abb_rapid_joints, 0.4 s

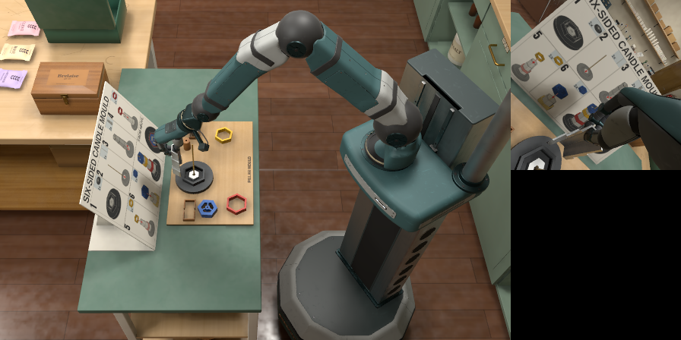R joints 42 43 106 -6 -15, 505 -389 166, -8 -14 -99, 87 -49 0, 0, tips 15 39 125, 24 53 126, 6 53 126. Torso joints 815. Base. Camera 788 530 1418, -30 -48 -82, -86 51 2
MoveAbsJ [41.7,42.5,105.7,-6.2,-15.1], vmax, fine, tool0;
g_MoveTo 0.0;
Set_thumb [15.1,38.7,124.6];
Set_index [24.0,53.0,125.5];
Set_middle [6.0,53.1,126.1];
Set_torso [814.9];
Set_base [0.0,0.0,0.0];

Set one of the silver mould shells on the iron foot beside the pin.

MoveAbsJ [41.3,41.1,109.6,-8.7,-15.3], vmax, fine, tool0;
Set_thumb [15.9,45.2,122.7];
Set_index [23.2,49.8,124.5];
Set_middle [5.7,49.7,124.5];
